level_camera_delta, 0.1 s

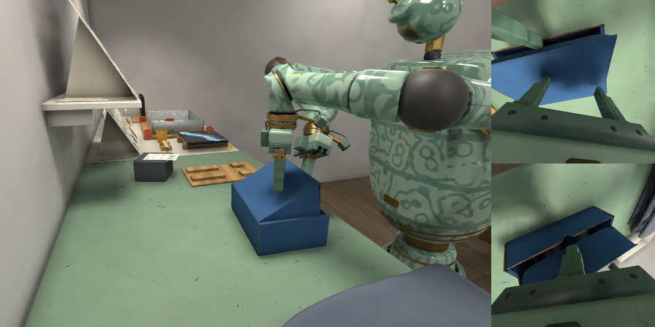R 154 281 743, -27 82 -50, 33 -41 -85, 0. L 83 247 671, 0 100 -2, -16 -1 -99, 85. Base. Camera 391, 1 30 95, 100 -2 0

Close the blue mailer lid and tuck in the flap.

R503503501500500501500 L506518502499501500499 B500500500
